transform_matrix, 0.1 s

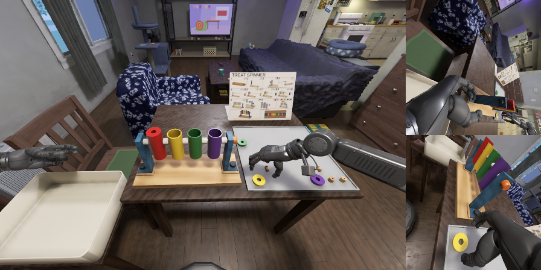R 459 -238 91, 0 -1 -100, 48 88 -1, 70, tips 15 4 124, 24 89 125, 6 89 125, -10 40 66, -22 39 59. L 461 472 200, 1 -100 0, -82 -1 57, 34, tips 15 -22 124, 23 -72 126, 6 -72 125, -10 -40 66, -21 -39 59. Base. Head 0 36. Camera 127 1 579, 74 0 -67, 0 -100 0
right matrix: -0.878 0.478 -0.003 0.459 0.478 0.878 -0.006 -0.238 0.000 -0.006 -1.000 0.091; gripper: 0.070; thumb: 0.015 0.004 0.124; index: 0.024 0.089 0.125; middle: 0.006 0.089 0.125; ring: -0.010 0.040 0.066; little: -0.022 0.039 0.059
left matrix: 0.574 -0.819 0.013 0.461 0.009 -0.009 -1.000 0.472 0.819 0.574 0.002 0.200; gripper: 0.034; thumb: 0.015 -0.022 0.124; index: 0.023 -0.072 0.126; middle: 0.006 -0.072 0.125; ring: -0.010 -0.040 0.066; little: -0.021 -0.039 0.059
base: 0.000 0.000 0.000
head: 0.001 0.635

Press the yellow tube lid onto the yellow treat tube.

right matrix: -0.880 0.474 -0.005 0.460 0.474 0.880 -0.006 -0.240 0.002 -0.007 -1.000 0.070; middle: 0.006 0.090 0.125; little: -0.021 0.039 0.060
left matrix: 0.574 -0.819 0.013 0.461 0.010 -0.008 -1.000 0.472 0.819 0.574 0.004 0.200; thumb: 0.014 -0.022 0.124; index: 0.023 -0.071 0.126
head: -0.001 0.635
